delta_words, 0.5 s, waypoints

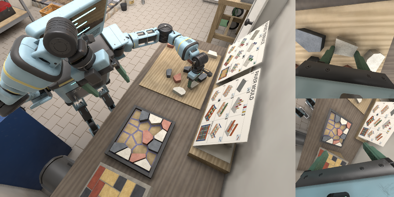R -129 431 342, 36 93 4, 90 -36 23, 110. L 295 881 721, 0 100 0, -71 0 -70, 62. Base. Camera 927, -1 83 56, 100 1 0

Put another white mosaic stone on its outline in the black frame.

R right 0 L left 10 up 42 near 7 cw 6 close 10 B500500500
